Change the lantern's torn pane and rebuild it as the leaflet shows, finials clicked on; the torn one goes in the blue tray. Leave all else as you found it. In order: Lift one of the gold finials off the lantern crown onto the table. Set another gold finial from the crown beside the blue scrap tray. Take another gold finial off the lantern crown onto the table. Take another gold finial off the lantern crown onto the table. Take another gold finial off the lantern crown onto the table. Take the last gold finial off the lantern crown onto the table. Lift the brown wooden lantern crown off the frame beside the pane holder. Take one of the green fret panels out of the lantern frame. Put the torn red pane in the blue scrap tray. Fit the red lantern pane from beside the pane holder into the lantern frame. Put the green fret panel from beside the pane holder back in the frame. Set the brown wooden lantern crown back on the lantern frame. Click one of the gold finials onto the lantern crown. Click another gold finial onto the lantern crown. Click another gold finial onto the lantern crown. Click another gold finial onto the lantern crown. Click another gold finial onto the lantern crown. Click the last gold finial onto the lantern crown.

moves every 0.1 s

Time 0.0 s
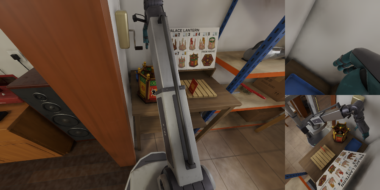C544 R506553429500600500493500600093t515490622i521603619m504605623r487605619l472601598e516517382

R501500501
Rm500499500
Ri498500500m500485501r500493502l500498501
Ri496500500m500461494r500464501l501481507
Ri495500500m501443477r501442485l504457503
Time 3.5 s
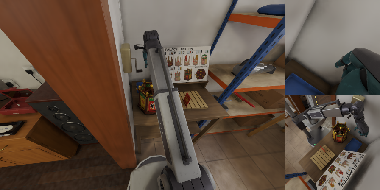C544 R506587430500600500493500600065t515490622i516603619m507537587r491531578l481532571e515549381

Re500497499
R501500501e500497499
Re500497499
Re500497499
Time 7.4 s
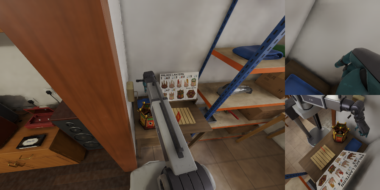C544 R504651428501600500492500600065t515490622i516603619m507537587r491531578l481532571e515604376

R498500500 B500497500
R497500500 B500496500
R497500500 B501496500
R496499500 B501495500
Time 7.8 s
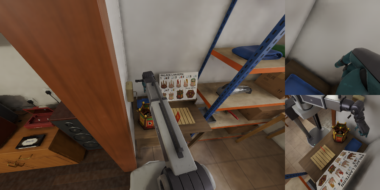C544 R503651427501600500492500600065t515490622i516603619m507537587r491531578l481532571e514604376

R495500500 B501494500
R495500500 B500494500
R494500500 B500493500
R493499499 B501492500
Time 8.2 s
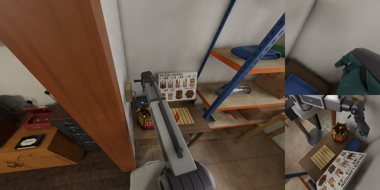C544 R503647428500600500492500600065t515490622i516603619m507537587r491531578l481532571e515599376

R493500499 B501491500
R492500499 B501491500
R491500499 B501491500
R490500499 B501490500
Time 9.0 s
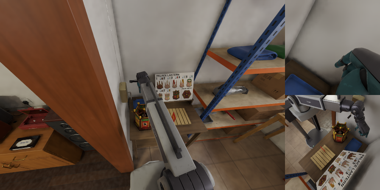C544 R495654428501600500491500600065t515490622i516603619m507537587r491531578l481532571e508607377

R487500498 B501487500
R488500499 B501486500
R487500499 B501486500
R487499498 B501485500
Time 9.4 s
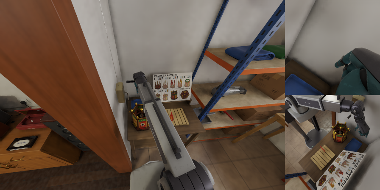C544 R491644430501600500493500600065t515490622i516603619m507537587r491531578l481532571e504597379

R485499498 B502485500
R486500498 B502485500
R485501498 B501484500
R485500498 B501483500
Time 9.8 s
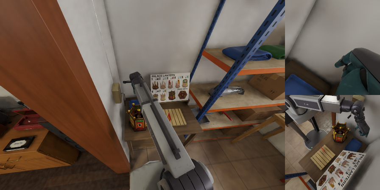C544 R480645426501600500493500600065t515490622i516603619m507537587r491531578l481532571e494598376

R485499498 B501483500
R484500498 B502484500
R483500498 B502483499
R484500498 B502483499
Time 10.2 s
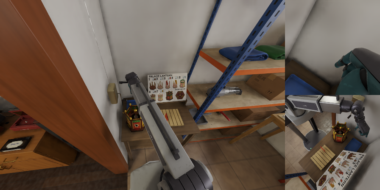C545 R471649424501600500493500600065t515490622i516603619m507537587r491531578l481532571e486602374

R485499498 B501483500
R484500498 B501483500
R483500497 B502482500
R483500497 B502482500
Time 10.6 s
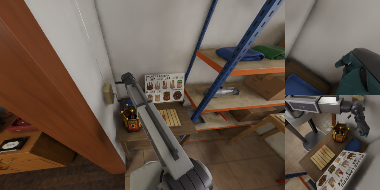C544 R467653421501600500493500600065t515490622i516603619m507537587r491531578l481532571e484606371

R484500498 B501482500
R482499498 B501482500
R483499498 B502482500
R483500498 B502482500
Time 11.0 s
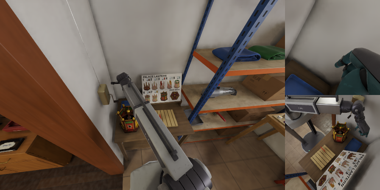C544 R459647423501600500493500600065t515490622i516603619m507537587r491531578l481532571e476600375

R484500498 B502482500
R484499498 B501482499
R483500498 B501483499
R483500497 B502483500
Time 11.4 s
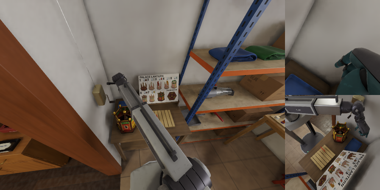C544 R457647419501600500493500600065t515490622i516603619m507537587r491531578l481532571e475599370

R484500498 B502483500
R485500499 B501483500
R484500498 B501483500
R485499497 B502484500
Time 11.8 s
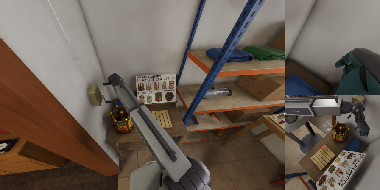C544 R445648424501600500493500600065t515490622i516603619m507537587r491531578l481532571e465600376

R485500498 B502484500
R485500498 B501484500
R486499498 B501484500
R486499498 B501485500
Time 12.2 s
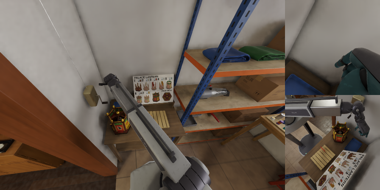C544 R436647416501600500492500600065t515490622i516603619m507537587r491531578l481532571e456600369

R486500499 B501485500
R487500499 B501486499
R488500498 B502486499
R488500498 B502487500
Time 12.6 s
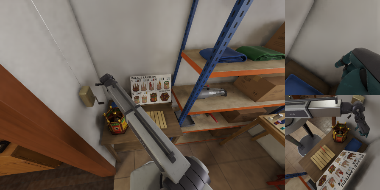C545 R437651415501600500492500600065t515490622i516603619m507537587r491531578l481532571e459603368

R488500499 B501488500
R489500499 B501488500
R490499498 B501488500
R491499499 B501489500
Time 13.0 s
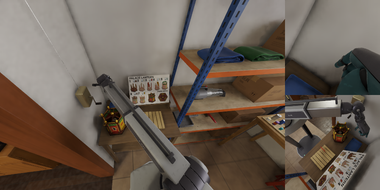C544 R426643417501600500493500600065t515490622i516603619m507537587r491531578l481532571e447596371

R491500499 B501490500
R491500499 B501491500
R492500500 B501491500
R493500500 B501492500
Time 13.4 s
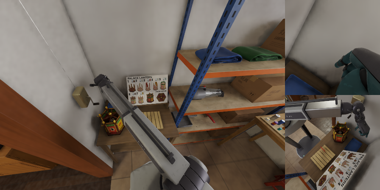C543 R423644419501600500493500600065t515490622i516603619m507537587r491531578l481532571e445596373

R494500500 B500492500
R494500499 B500493500
R495499499 B501494500
R495499500 B501495500
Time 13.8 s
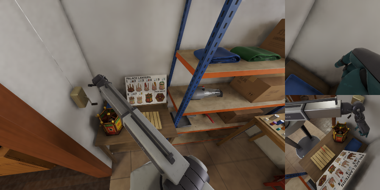C543 R419646416501600500492500600065t515490622i516603619m507537587r491531578l481532571e441598370

R496500500 B500495500
R497500500 B500496500
R498499500 B500497500
R498500500 B500497500
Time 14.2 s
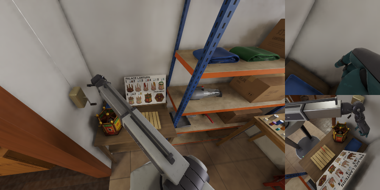C543 R417646416501600500492500600065t515490622i516603619m507537587r491531578l481532571e439598370

hold
R501500501
hold
hold
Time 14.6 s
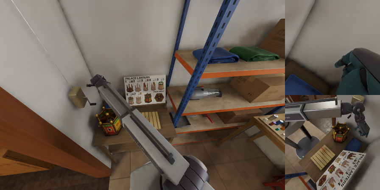C544 R414648416501600500493500600065t515490622i516603619m507537587r491531578l481532571e436601370

hold
R505500494500501502500t500501500i500499500
R509500488500502504500t500505500i499496501
R512499483500503505500t500508500i499493502
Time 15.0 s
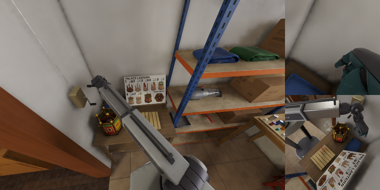C544 R415649413498600500494500600062t515492622i516602619m507537587r491531578l481532571e439601367

R513499480501504506500t500510500i500491503
R514500476501504507500t500510500i500493502
R515501474500504507500t500511500i500493502
R513500472500505507500t500511500i500492501
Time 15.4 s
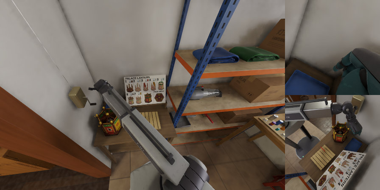C544 R420649403488599502500498600045t515504622i515592622m507537587r491531578l482532571e447602356

R510500470500505508500t500510500i500491501
R507500469501505508500t500507500i500490501
R505500470501504508500t500505500i500490501
R502501470500504508500t500504500i500489500
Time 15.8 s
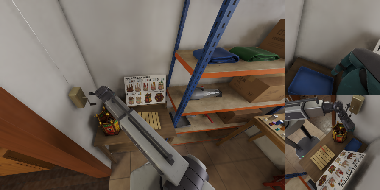C544 R423648392478597505507497600030t515514622i515582623m507537587r491531578l482532571e454604342

R499502469500505508500t500504500i500491500
R497503470500505508500t500506500
R495503471500505508500t500507500i500496500
R492504472500504508500t500507500
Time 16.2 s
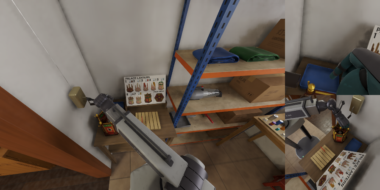C544 R421649377466594508515497599018t515521622i515571623m507537587r491531578l482532571e457607329

R490505472500504508500t500501499i500494499m500500499r500500499
R489507475500504507500t501509497i501486498m500498496r500499496l501500497
R488508477500504507500t500502500i500501500m499500500r500500499l501500500
R490509482500504507500m500500501r500500501
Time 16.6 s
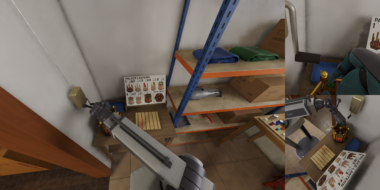C544 R415652366456589511522498598005t516528621i516562622m506535585r491531576l482532569e455611318

R493511487500503506500m500501502
R496512492500503505500
R498512495500502504500
R500508498500501502500
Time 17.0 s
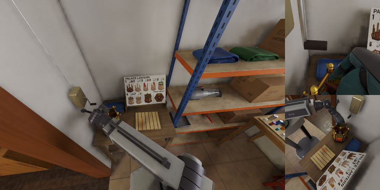C544 R413657361450586514526500597012t515526622i515569623m506536587r491531578l482532570e455616313

hold
hold
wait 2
R501500502
R501500503
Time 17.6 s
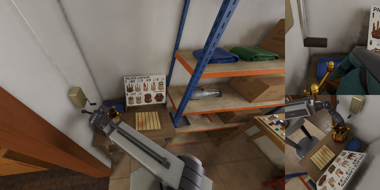C544 R413658361450585514526500597012t515526622i515569623m506536587r491531578l482532570e455617313

hold
hold
hold
R491512505t500504500i500495499
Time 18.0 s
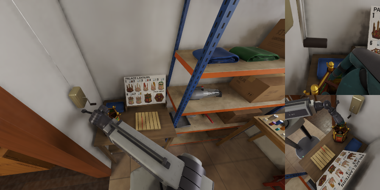C544 R412658361450585514526500597012t515526622i515569623m506536587r491531578l482532570e455617313

R482524508500501501500t500506500i500493499
R482524508i500495500
R488516505t500505500i500499500
R495507502t500504500
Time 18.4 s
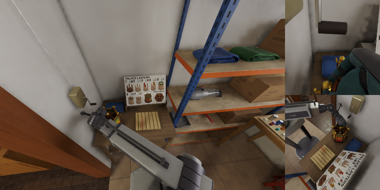C544 R405667364449585514527500596003t515532622i516564622m506536587r491531578l482532570e448624316

Rt500499500i501497500
R501500501i501495499
hold
Ri500497499
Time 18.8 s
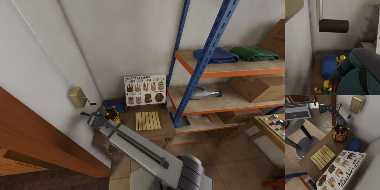C544 R405667364449585514527500596003t515530622i516560622m506536587r491531578l482532570e448625316

Rt501505499i500499500r500500499
Rt501515495i501490497m500499497r500499497l501500498
Rt503524490i504480493m500498496r500499496l501499496
Rt502521491m500498496r500499496l502499496
Ri502480493m500498496r500499496l502500496
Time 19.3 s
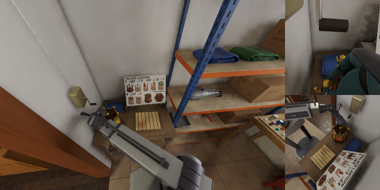C544 R406667364449585514527500596000t516534621i522559622m506535583r492530575l482531567e448625316

Rt502523490i499476490m500498496r500499496l502500496
R500498502t503526488i498473488m500499496r500499496l501499496
R501497502t505528486i501471486m500499496r500499496l501499496
R502495501i505472487m500499496r500499496l500499496
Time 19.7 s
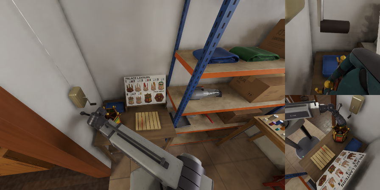C544 R405667364449585514527500596000t514534621i517558621m506533578r492529571l484530562e448625316

R502493501i505473488m501499496r500499496
R502493501i505475489m501499496r500499496l500500498
R501497501m500499496r500500496l501501499
hold
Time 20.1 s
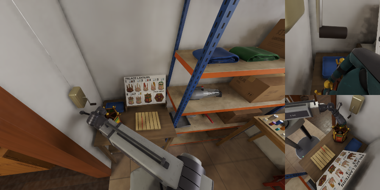C544 R405665364449585514527500596000t514534621i517557621m507532573r492528567l483530558e448623316

Rt506528487i504476490m500500497r500500497l500501499
hold
R502498502500500499500t506524489i504479492m500501498r500500497
R507493507501499497500t505519492i501484494
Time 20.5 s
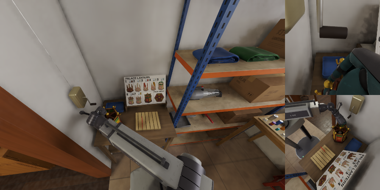C544 R405665364449585514527500596000t514535621i518558621m507532571r492528565l483531556e448623316

R513486514503498496500t505515494i502487496r500501498
R520481527505498496500t505513495i502490497
R525481539506499497500t503511496i501491497
R526487546505499496500t502509497i501492498
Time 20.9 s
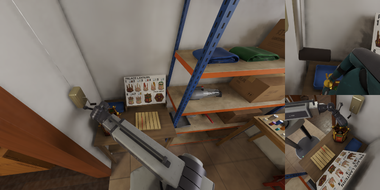C544 R413658374454587518524492597000t517534621i516559622m507532570r492529564l483531556e453618323

R526495547503498493500t501508497i501493498
R529506545498499492500t501507498i501494499
R534515541493501492500
R537520538490502494500t501506498
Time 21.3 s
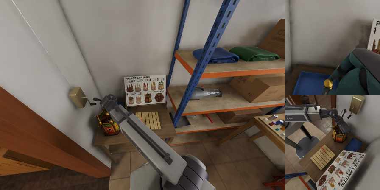C544 R424659391462591517522491597000t517534622i516559622m507532570r492529564l483531556e459617340

R538523532488502495500l501500501
R533527518487498494500m500500501
R525530505487493492500r499500500l501500502
R520531496488489492500
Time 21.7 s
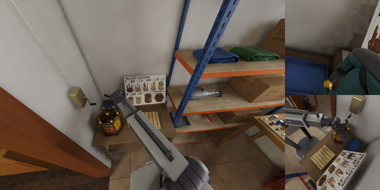C544 R439671400472596497519509598000t516533622i516558622m507532571r492529564l483531557e467621354

R517530493489486493500i500495499m500500501
R516527491489485495500t500507498r500501499
R515526490489485496500m500500501
R515525489490484497500
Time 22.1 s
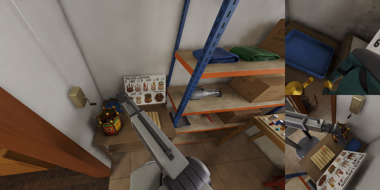C544 R446682396481596479502522598000t516533622i516558622m507532571r492529565l483531557e473628359

R514523489490484498500
R514522489490483499500
R514520489491483500500
R513519489492483502500
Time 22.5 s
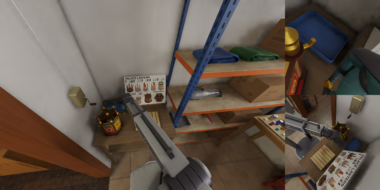C544 R452693389492591460476537590000t516533622i516558622m507532572r492529565l483531557e479634364

R512517489492483503500
R512517489493483504500
R512515490493483505500
R511513490494483506500
